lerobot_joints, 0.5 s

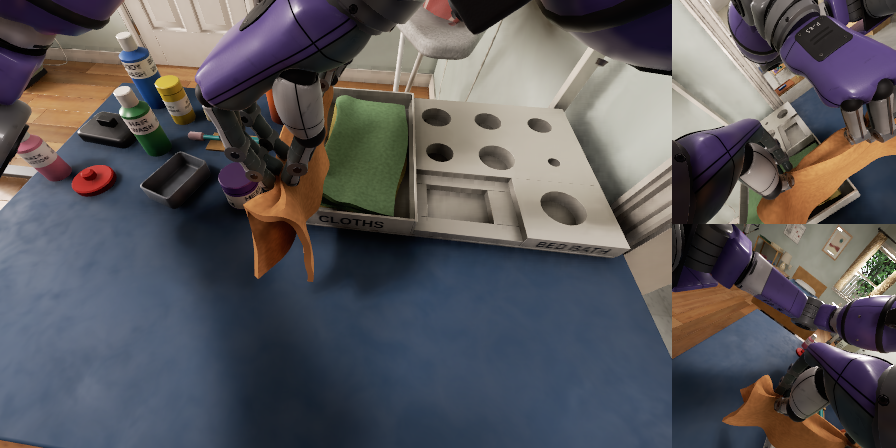R joints 126 23 -66 120 96 -74 8, 366 82 172, 0 0 -100, 0 100 0, 1, tips 15 38 124, 21 56 126, 4 54 125, -12 49 122. L joints 111 36 -45 99 101 -94 -28, 498 81 174, 0 0 -100, 0 100 0, 3, tips 16 -38 123, 21 -56 125, 4 -56 125, -13 -51 122. Torso joints 265. Base. Head 8 56. Camera 198 10 355, 55 8 -83, 14 -99 0
{"right_j1.pos": 125.6, "right_j2.pos": 23.5, "right_j3.pos": -66.5, "right_j4.pos": 119.9, "right_j5.pos": 96.0, "right_j6.pos": -73.6, "right_j7.pos": 8.2, "right_grip.pos": 1, "right_thumb_x.pos": 14.8, "right_thumb_y.pos": 38.5, "right_thumb_z.pos": 123.9, "right_index_x.pos": 20.8, "right_index_y.pos": 56.0, "right_index_z.pos": 126.0, "right_middle_x.pos": 4.0, "right_middle_y.pos": 53.8, "right_middle_z.pos": 124.6, "right_ring_x.pos": -12.3, "right_ring_y.pos": 49.3, "right_ring_z.pos": 121.8, "left_j1.pos": 110.6, "left_j2.pos": 36.4, "left_j3.pos": -45.3, "left_j4.pos": 99.0, "left_j5.pos": 101.5, "left_j6.pos": -94.1, "left_j7.pos": -28.0, "left_grip.pos": 3, "left_thumb_x.pos": 15.8, "left_thumb_y.pos": -38.3, "left_thumb_z.pos": 123.3, "left_index_x.pos": 20.9, "left_index_y.pos": -56.5, "left_index_z.pos": 125.3, "left_middle_x.pos": 3.6, "left_middle_y.pos": -55.7, "left_middle_z.pos": 124.6, "left_ring_x.pos": -12.6, "left_ring_y.pos": -51.5, "left_ring_z.pos": 121.6, "t1.pos": 265.1, "forward.pos": 0.0, "left.pos": 0.0, "turn_left.pos": 0.0, "pan.pos": 7.9, "tilt.pos": 56.0}

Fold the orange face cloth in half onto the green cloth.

{"right_j1.pos": 125.6, "right_j2.pos": 23.5, "right_j3.pos": -66.5, "right_j4.pos": 120.0, "right_j5.pos": 96.0, "right_j6.pos": -73.6, "right_j7.pos": 8.2, "right_grip.pos": 0, "right_thumb_x.pos": 16.1, "right_thumb_y.pos": 52.1, "right_thumb_z.pos": 118.9, "right_index_x.pos": 20.1, "right_index_y.pos": 45.6, "right_index_z.pos": 122.0, "right_middle_x.pos": 4.2, "right_middle_y.pos": 50.9, "right_middle_z.pos": 123.3, "right_ring_x.pos": -12.3, "right_ring_y.pos": 49.2, "right_ring_z.pos": 121.8, "left_j1.pos": 110.6, "left_j2.pos": 36.4, "left_j3.pos": -45.3, "left_j4.pos": 99.0, "left_j5.pos": 101.5, "left_j6.pos": -94.1, "left_j7.pos": -28.0, "left_grip.pos": 0, "left_thumb_x.pos": 16.0, "left_thumb_y.pos": -49.4, "left_thumb_z.pos": 119.2, "left_index_x.pos": 20.3, "left_index_y.pos": -47.7, "left_index_z.pos": 122.2, "left_middle_x.pos": 3.7, "left_middle_y.pos": -53.5, "left_middle_z.pos": 123.7, "left_ring_x.pos": -12.6, "left_ring_y.pos": -51.6, "left_ring_z.pos": 121.6, "t1.pos": 265.1, "forward.pos": 3.9, "left.pos": -7.8, "turn_left.pos": 0.0, "pan.pos": 7.9, "tilt.pos": 55.9}
